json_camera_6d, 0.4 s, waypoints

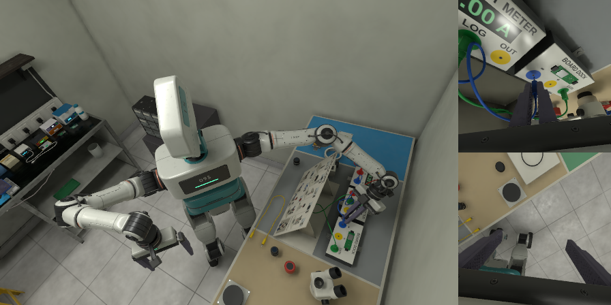R -198 364 876, 18 64 74, -93 35 -8, 128. L 527 301 1149, -43 74 52, 35 66 -66, 11. Base. Camera 1229, -18 -64 -74
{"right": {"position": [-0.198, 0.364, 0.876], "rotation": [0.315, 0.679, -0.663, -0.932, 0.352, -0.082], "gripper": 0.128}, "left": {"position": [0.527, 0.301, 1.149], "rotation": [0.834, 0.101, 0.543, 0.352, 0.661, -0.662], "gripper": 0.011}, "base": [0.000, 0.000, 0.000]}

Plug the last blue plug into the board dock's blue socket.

{"right": {"position": [-0.198, 0.364, 0.876], "rotation": [0.315, 0.679, -0.663, -0.932, 0.352, -0.081], "gripper": 0.128}, "left": {"position": [0.529, 0.307, 1.157], "rotation": [0.835, 0.100, 0.542, 0.351, 0.661, -0.663], "gripper": 0.000}, "base": [0.000, 0.000, 0.000]}
